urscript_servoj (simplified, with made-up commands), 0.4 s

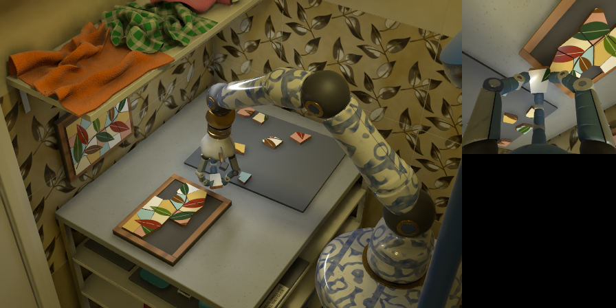R joints -20 32 -26 95 21 54 -28, 559 17 70, 6 6 -100, 97 22 7, 34, tips 0 -25 147, 22 13 146, -21 13 146. Torso joints 441. Base. Camera -162 1028 1206, 42 -63 -65, -84 -55 -1
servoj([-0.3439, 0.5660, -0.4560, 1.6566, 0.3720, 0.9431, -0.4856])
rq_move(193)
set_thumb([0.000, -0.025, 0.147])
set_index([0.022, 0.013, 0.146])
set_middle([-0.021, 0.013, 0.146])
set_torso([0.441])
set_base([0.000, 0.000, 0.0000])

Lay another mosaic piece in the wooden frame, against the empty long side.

servoj([-0.5399, 0.5370, -0.5758, 1.7587, 0.5060, 0.8780, 0.0325])
rq_move(219)
set_thumb([0.000, -0.019, 0.145])
set_index([0.016, 0.009, 0.144])
set_middle([-0.015, 0.008, 0.144])
set_base([0.000, 0.000, -0.0004])
